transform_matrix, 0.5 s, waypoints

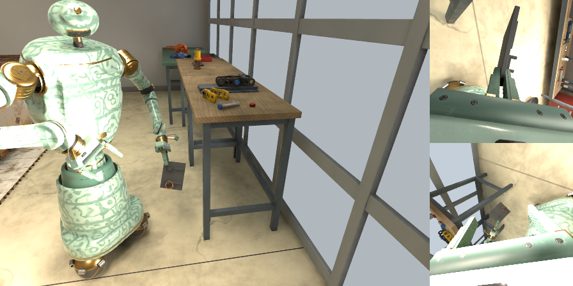R 444 -197 816, 21 61 -77, -36 -68 -64, 100. L 308 266 548, 52 -41 -75, 23 -78 59, 8. Base. Camera 1132 -686 1281, -43 79 -44, 87 49 2
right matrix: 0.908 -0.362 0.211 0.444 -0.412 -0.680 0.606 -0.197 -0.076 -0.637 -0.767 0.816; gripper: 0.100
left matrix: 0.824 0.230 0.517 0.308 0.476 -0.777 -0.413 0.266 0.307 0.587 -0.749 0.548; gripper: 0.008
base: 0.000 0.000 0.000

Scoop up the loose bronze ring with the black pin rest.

right matrix: 0.908 -0.365 0.207 0.444 -0.413 -0.686 0.599 -0.197 -0.076 -0.629 -0.774 0.939
left matrix: 0.826 0.231 0.514 0.306 0.477 -0.772 -0.420 0.266 0.300 0.592 -0.748 0.673; gripper: 0.000
